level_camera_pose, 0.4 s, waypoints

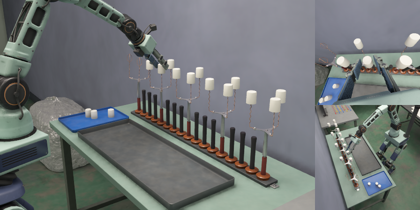R 4 370 1670, 47 70 53, 75 0 -67, 46. Base. Camera 696, -1 32 95, 100 2 0
R501592667547570553575500433046 B500500500

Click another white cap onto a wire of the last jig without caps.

R496586664547570554575500434046
